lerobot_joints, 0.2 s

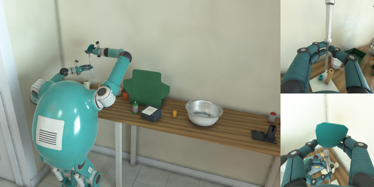R joints 141 39 -111 75 -128 -15 -14, 624 182 399, 37 92 -15, 92 -38 -2, 47, tips 0 -32 145, 12 30 146, -12 33 146. L joints 43 46 -2 118 -126 38 -77, 609 170 256, 81 -59 -1, -58 -80 16, 3, tips 0 11 145, 12 -9 146, -12 -9 147. Torso joints 433. Base. Camera -1167 -846 1027, 85 27 -45, 32 -95 3
{"right_j1.pos": 140.5, "right_j2.pos": 39.0, "right_j3.pos": -110.6, "right_j4.pos": 75.3, "right_j5.pos": -128.0, "right_j6.pos": -15.0, "right_j7.pos": -13.6, "right_grip.pos": 37, "right_thumb_x.pos": 0.0, "right_thumb_y.pos": -32.4, "right_thumb_z.pos": 145.3, "right_index_x.pos": 11.5, "right_index_y.pos": 29.6, "right_index_z.pos": 146.3, "right_middle_x.pos": -11.5, "right_middle_y.pos": 33.4, "right_middle_z.pos": 146.2, "left_j1.pos": 43.2, "left_j2.pos": 45.6, "left_j3.pos": -1.7, "left_j4.pos": 117.8, "left_j5.pos": -125.8, "left_j6.pos": 38.3, "left_j7.pos": -77.0, "left_grip.pos": 2, "left_thumb_x.pos": 0.0, "left_thumb_y.pos": 10.5, "left_thumb_z.pos": 145.2, "left_index_x.pos": 11.5, "left_index_y.pos": -9.2, "left_index_z.pos": 146.1, "left_middle_x.pos": -11.5, "left_middle_y.pos": -9.3, "left_middle_z.pos": 147.0, "t1.pos": 432.9, "forward.pos": 0.0, "left.pos": 0.0, "turn_left.pos": 0.0}

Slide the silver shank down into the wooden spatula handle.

{"right_j1.pos": 142.2, "right_j2.pos": 38.6, "right_j3.pos": -112.8, "right_j4.pos": 74.9, "right_j5.pos": -128.3, "right_j6.pos": -16.1, "right_j7.pos": -11.6, "right_grip.pos": 25, "right_thumb_x.pos": 0.0, "right_thumb_y.pos": -29.3, "right_thumb_z.pos": 145.3, "right_index_x.pos": 11.5, "right_index_y.pos": 29.8, "right_index_z.pos": 146.3, "right_middle_x.pos": -11.5, "right_middle_y.pos": 28.3, "right_middle_z.pos": 145.6, "left_j1.pos": 43.1, "left_j2.pos": 46.2, "left_j3.pos": -2.0, "left_j4.pos": 117.7, "left_j5.pos": -125.8, "left_j6.pos": 38.3, "left_j7.pos": -77.7, "left_grip.pos": 0, "left_thumb_x.pos": 0.0, "left_thumb_y.pos": -0.6, "left_thumb_z.pos": 140.3, "left_index_x.pos": 11.5, "left_index_y.pos": 0.8, "left_index_z.pos": 142.0, "left_middle_x.pos": -11.5, "left_middle_y.pos": -2.1, "left_middle_z.pos": 144.2, "t1.pos": 433.0, "forward.pos": -0.1, "left.pos": -0.1, "turn_left.pos": 0.0}
